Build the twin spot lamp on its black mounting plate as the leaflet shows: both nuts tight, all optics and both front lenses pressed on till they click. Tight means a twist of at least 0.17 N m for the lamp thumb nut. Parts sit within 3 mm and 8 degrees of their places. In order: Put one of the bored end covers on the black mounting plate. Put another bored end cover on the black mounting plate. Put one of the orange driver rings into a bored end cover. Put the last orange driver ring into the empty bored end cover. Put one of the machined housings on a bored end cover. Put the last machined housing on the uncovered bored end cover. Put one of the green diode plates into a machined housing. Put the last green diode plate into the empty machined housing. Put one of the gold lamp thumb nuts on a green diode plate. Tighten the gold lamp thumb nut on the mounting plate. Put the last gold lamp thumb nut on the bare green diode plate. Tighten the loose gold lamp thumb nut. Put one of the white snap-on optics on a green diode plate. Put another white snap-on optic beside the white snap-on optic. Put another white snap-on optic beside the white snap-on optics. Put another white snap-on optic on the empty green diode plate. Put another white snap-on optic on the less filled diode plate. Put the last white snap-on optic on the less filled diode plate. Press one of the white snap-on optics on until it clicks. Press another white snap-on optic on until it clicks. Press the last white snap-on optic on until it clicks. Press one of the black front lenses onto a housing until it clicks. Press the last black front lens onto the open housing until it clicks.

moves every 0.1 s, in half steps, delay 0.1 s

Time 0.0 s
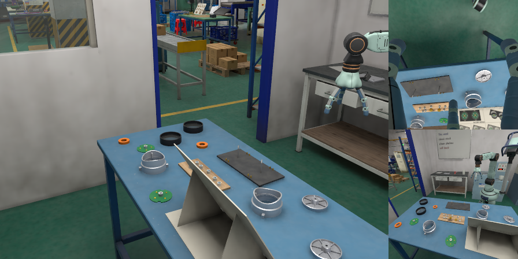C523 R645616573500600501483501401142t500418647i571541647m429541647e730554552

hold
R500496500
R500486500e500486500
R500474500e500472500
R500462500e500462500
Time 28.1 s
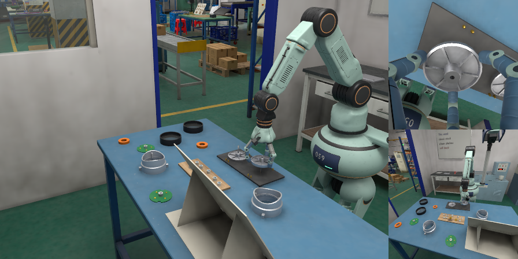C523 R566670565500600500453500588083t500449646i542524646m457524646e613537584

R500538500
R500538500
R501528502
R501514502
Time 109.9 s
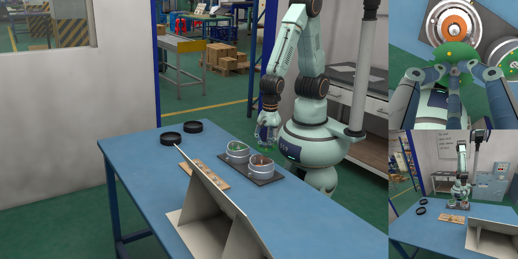C523 R573655575500600500453500588011t500488647i514508647m489508646e608522610

hold
hold
hold
hold
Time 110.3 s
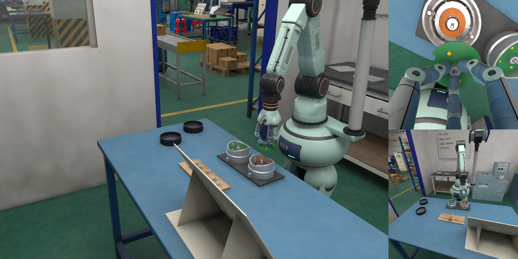C523 R573656576500600500453500588011t500488647i514508647m489508646e609522613

Rt501511495i482490490m511493494
Rt501511495
Rt501511495
Rt501511495
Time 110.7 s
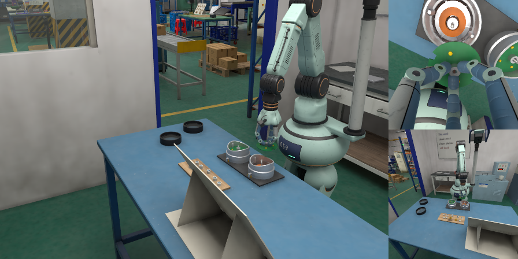C523 R573656576500600500453500588011t500488647i513508647m488507646e608522613

Rt501511495m512495494
Rt501511495
R495500491498496501500t501511495
R487500477498492501500t501511495m512496494
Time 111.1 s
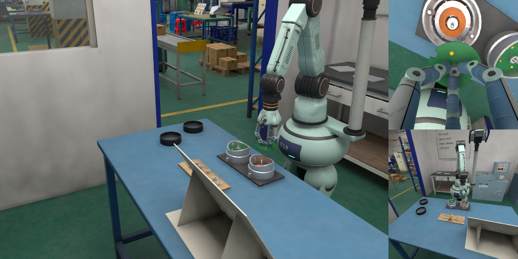C523 R573656576500600500453500588011t500488647i512509647m488506646e608522613

R480502463496488502500t501511494i484488489
R475506454495484503500
R477510458495486503500
R482512467496490502500
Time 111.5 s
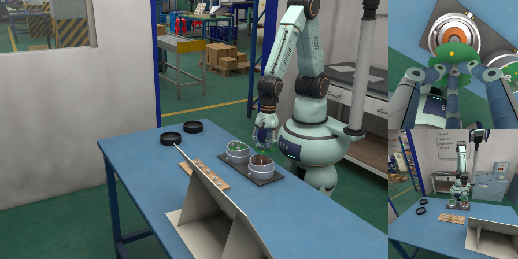C523 R569657568499600497444502583011t500488647i512509647m488506646e606524609

R487518477496492502500
R493526488
R498526496498498501500
R499518498
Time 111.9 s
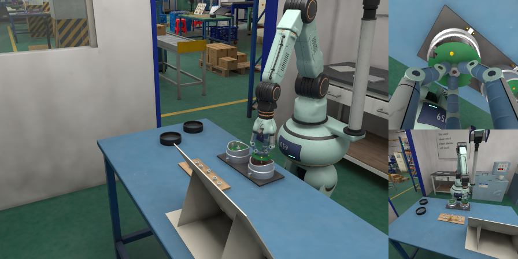C523 R567661564498600495440503580011t500488647i512509647m488506646e601527604

R502516499
R502518499t501510495i484487490m513497494
R500526500
R500536500
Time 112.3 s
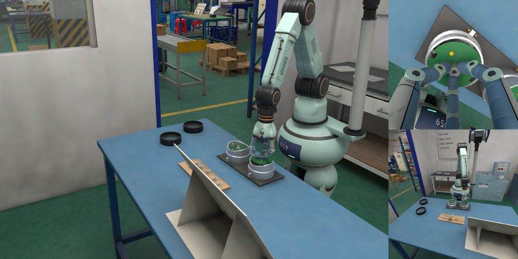C523 R567665564498600495440503580011t500488647i512509647m488507646e599528602

R500534500
R500524500
R501510502
hold
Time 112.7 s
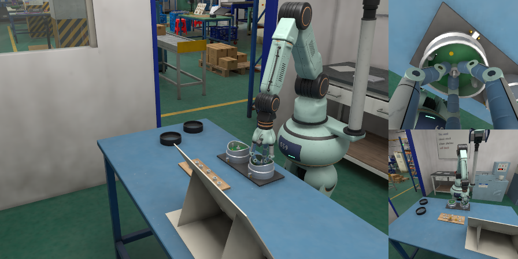C523 R567672564498600495440503580011t500488647i513508647m488507646e595532598

R500500500t501511494i483487488m513496493
Rt501510495i484487489m512497494
Rt501510495i485488490
Rt500505498i493494496m506499498
Rt500499500i500500501m499500500
Rt500498500i502501500m498501500
Rt500496500i504502500m496502500
Rt500487499i510505499m490506500
Rt500487499i512506499m490506500
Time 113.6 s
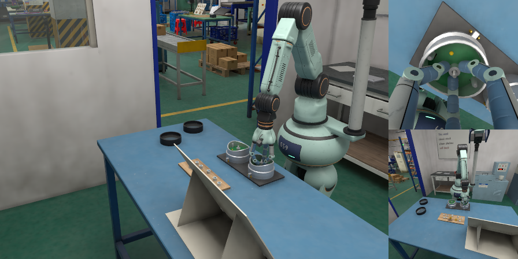C523 R567672564498600495440503580016t500485647i515510647m486508646e595532598

Rt500491499i507503499m490506500
Rt500498500i502500500m492505501
Rm492506501
Rt500498501i501500500m495504502
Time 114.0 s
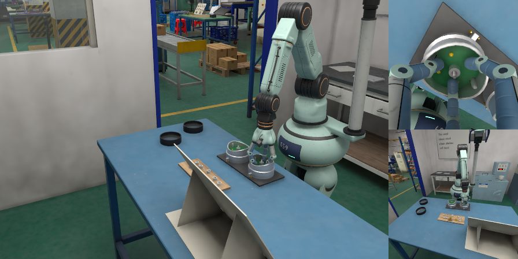C523 R567672564498600495440503580034t500475646i524514646m480511645e595532598

R501502502t500503499i495497498m503499499
Rt500507498i490494496m509495497
Ri489494496m509495497
R500500500500500500500t500496501i502502501m496503502
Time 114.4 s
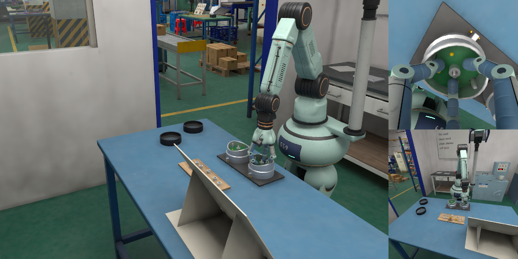C523 R567672564498600495440503580028t500478645i520511645m482510644e595532598

R500494500t500493502i506504503
R500486500i508505503m491506503
R500474500i504502502m496502502
R500466500m498501501
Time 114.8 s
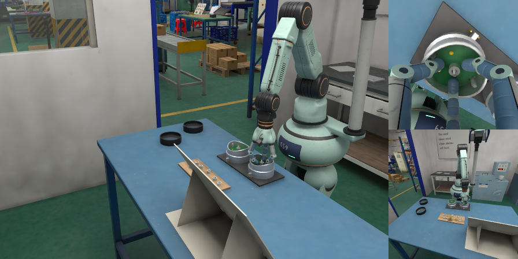C523 R567670564498600495440503580033t500475646i521512646m479512646e596531599

R484464495502482499500
R459470488506456494500
R445478483506440494500
R440482483504434498500
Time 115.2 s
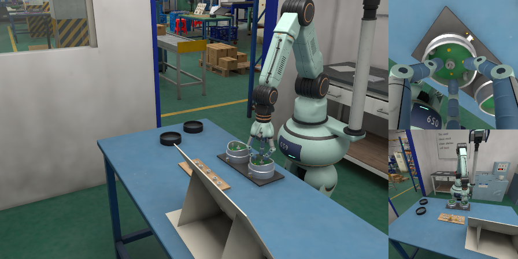C523 R563663563500600497429502570036t500474646i523513647m477513647e597529602

R441484485502434499500
R440486483500434500500
R437492482499434503500
R437496482499434503500
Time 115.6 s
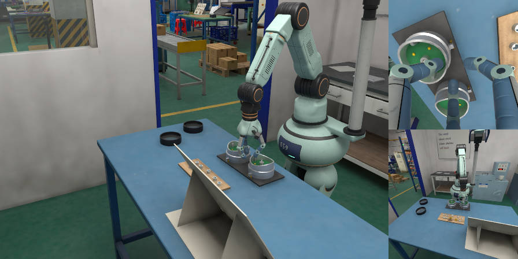C523 R548659559502600499402502521036t500474646i523513647m477513647e591534599

R438498484500434500500
R438500484500434500500
R437500482499434503500
R437500482499434503500
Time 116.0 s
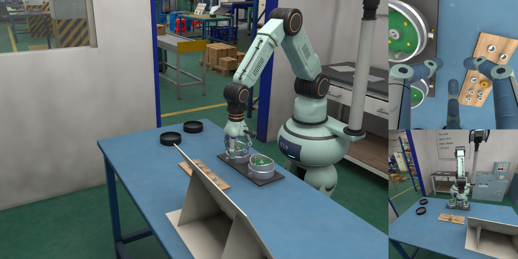C523 R536659556502600501402502478036t500474646i523513647m477513647e585538597

R438500484498436501500
R438500484498434501500
R437502482498434501500
R440506483499434503500
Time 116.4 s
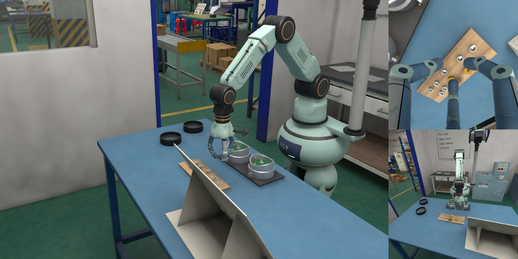C523 R523659552501600501425502434036t500474646i523513647m477513647e578545594

R444518485499434503500
R452532488498436501500
R465542490498440501500
R476544493496446502500
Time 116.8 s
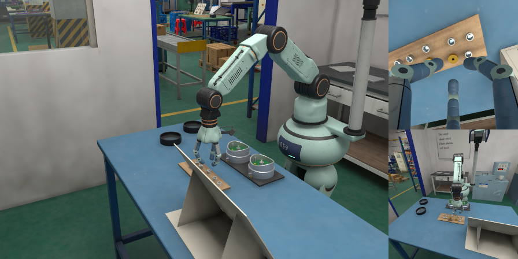C523 R510662549501600501465501406036t500474646i523513647m477513647e571554591

R486532496498464501500
R496514500498484501500
hold
hold
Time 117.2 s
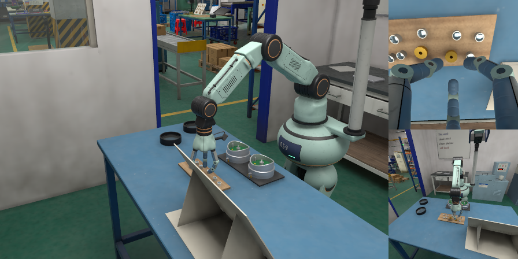C523 R507669548501600500492500400036t500474646i523513647m477513647e567559590

R500504500
R501522502
R501540506
R499546507
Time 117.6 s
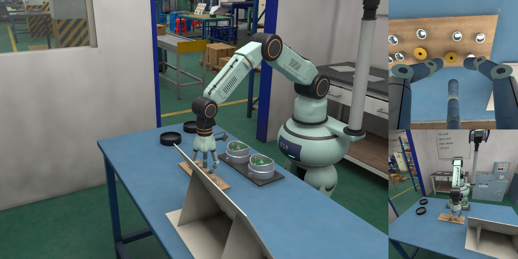C523 R507671548500600500492500400036t500474646i523513647m477513647e567560589

R499544503
R500536500
R500526500
R500512500
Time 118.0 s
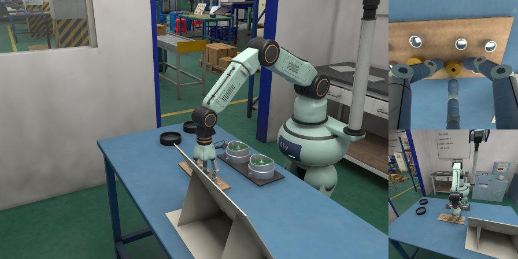C523 R507680549500600500492500400036t500474646i523513647m477513647e564565588

R500504500
hold
hold
Rt500505500i495497500m504498500
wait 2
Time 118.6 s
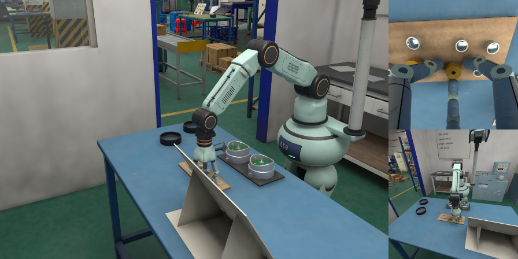C523 R507682549500600499492499400035t500475646i523513647m478513647e564565588

Rt500505500i495497500m504497500
Ri495497500m504498500
Rt500505500i495497500m504498500
Rt500499500i497499500m505498500
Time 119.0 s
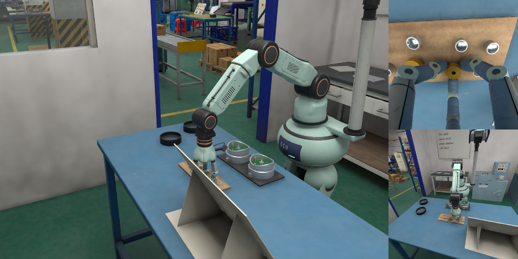C523 R507682549500600499492499400023t500481647i517510647m482510647e564565588

Rt500505498i493496497m506497497
Rt500513494i483490490m516491491
Rt500521489i474485483m524486484
R500498500t500521489i474485482m525486483
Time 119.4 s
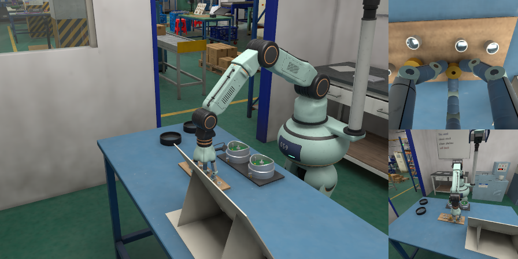C523 R507682549500600499492499400019t500483646i515509646m484509646e564565588

R500486500t500520489
R503464501501492502500
R510442501501480502500
R526430502500468500500
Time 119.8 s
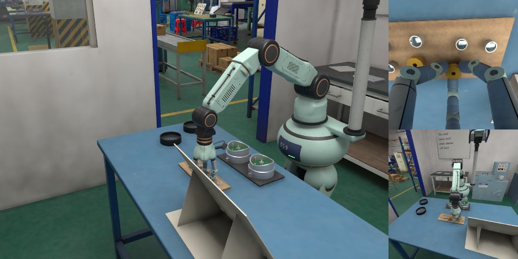C523 R507678549500600500495500400018t500484646i514509646m484508646e565563589

R548422503500458500500
R572436506502452499500
R594464510502452499500
R608488509501452497500i477484483
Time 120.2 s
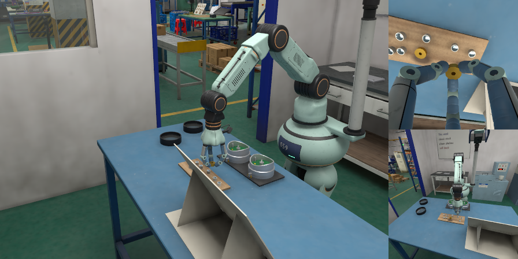C523 R517663550499600500524500403018t500484646i514509646m484508646e575549592

R612496509501450497500
R611500510500450500500
R611500510500452500500
R603500509501456497500
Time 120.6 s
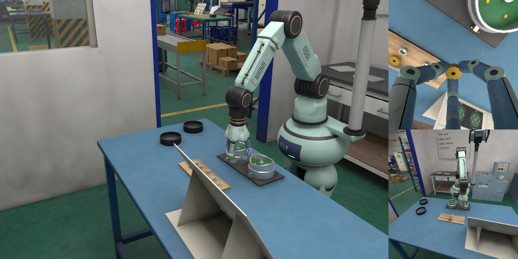C523 R541661552499600500558500418018t500484646i514509646m484508646e587538595

R591500507501460497500
R573500508501468497500
R557500505500474500500
R538500502500482500500
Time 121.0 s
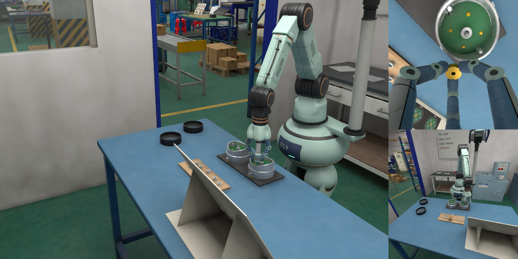C523 R562661553500600500581500441018t500484646i514509646m484508646e598531597

R516500500
R503500501
hold
hold
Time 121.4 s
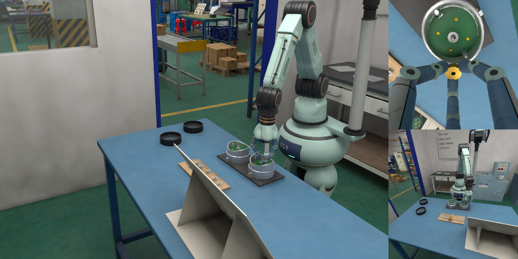C523 R566662553499600500584500446018t500484646i514509646m484508646e599531597

R500500512
R500500525
R501500536i477483484m526488484
R502502537
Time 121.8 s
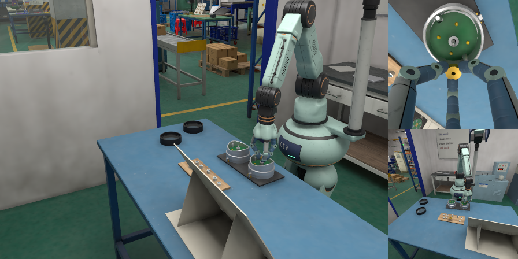C523 R566662556500600500584500445018t500484646i514509646m484508646e599530598

R502504533
R500506525
R500508516
R500512509i475485483m523486484
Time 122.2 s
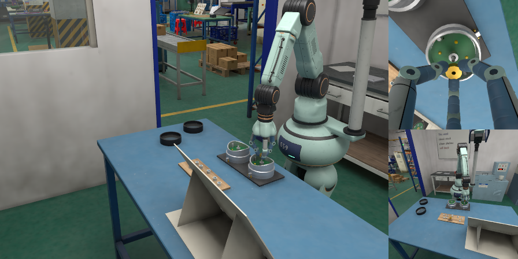C523 R566663564500600500584500445018t500484646i516507646m486510646e599529601

R500512504
R500510500
R500508500
R500508500i474486483
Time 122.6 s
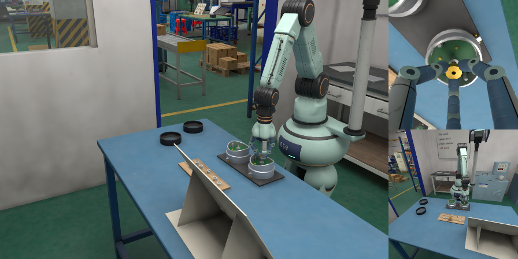C523 R566665564500600500584500445018t500483646i516507646m486509646e598530600

R500510500
R500512500
R500514500m523485484
R500512500
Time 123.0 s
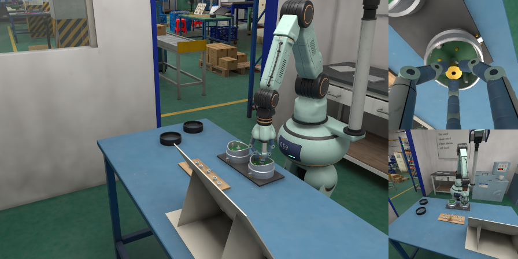C523 R566667564500600500584500445018t500484646i516508646m486509646e597530599

hold
hold
R501504502500546500500t500519490i476485484m522486485
R501504502500594500500
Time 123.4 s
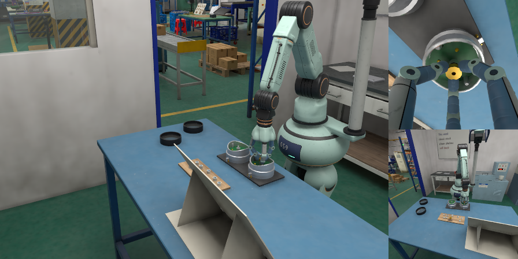C523 R566668564500600500584500445018t500484646i515508646m485509646e596531598

R501504502502612499500t500518490i477486485m521487486
R501504502502614499500i478486485
R501504502500614500500t500517491
R501504502500614500500i478486486m521487487
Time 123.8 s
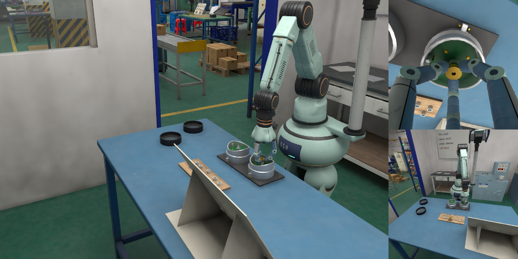C523 R566668564500600500523500403018t500484646i515508646m485509646e596531598

R501502502500614500500i478487486m520487487
R501504502502614499500
R501504502502614499500
R500502500500614500500
